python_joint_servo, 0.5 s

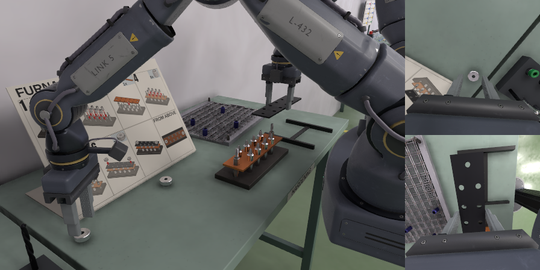R joints 12 21 13 119 -36 46 -56, 385 -236 117, 0 0 -100, -99 13 0, 58. L joints 7 51 -30 72 6 52 -4, 541 421 44, 0 0 -100, -41 91 0, 44. Torso joints 571. Base. Camera 100 716 418, 47 -79 -39, -86 -51 -1
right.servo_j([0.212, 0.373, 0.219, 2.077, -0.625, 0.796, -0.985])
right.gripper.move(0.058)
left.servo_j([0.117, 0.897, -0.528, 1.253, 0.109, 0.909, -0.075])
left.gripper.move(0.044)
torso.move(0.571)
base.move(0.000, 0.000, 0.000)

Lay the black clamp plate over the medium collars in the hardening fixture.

right.servo_j([-0.090, 0.574, 0.269, 1.948, -0.644, 0.863, -0.663])
right.gripper.move(0.048)
left.servo_j([0.118, 0.896, -0.527, 1.255, 0.109, 0.908, -0.076])
